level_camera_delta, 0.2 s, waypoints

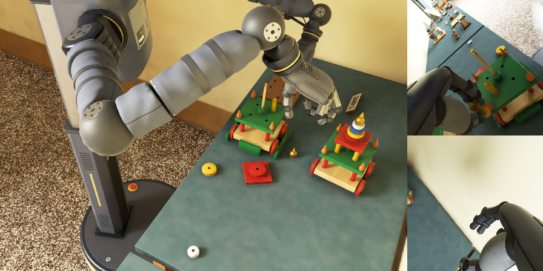R 206 565 616, 0 100 0, 99 0 -15, 48, tips 15 16 124, 23 78 125, 6 79 125, -10 40 66, -21 39 59. L 300 876 1143, -7 99 -10, 56 12 82, 5, tips 15 -35 124, 23 -54 125, 6 -56 125, -10 -42 57, -22 -41 52. Base. Camera 1101, 0 71 70, 100 0 0

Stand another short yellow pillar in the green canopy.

R500500500500500500501t500501500i500500500m500499500r500500500l500500500 L486492453500513500495t501493498i499503499m500502498r501501501l501500500 B500500500
